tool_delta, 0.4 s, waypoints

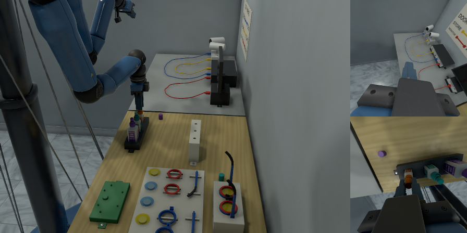R -161 657 1259, 0 100 0, -11 0 -99, 19. L -221 346 1692, 36 58 73, 90 0 -44, 0. Base. Camera 766, 0 49 87, 100 0 0

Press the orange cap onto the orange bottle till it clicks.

R500501500500500500515 L500500500 B500500500
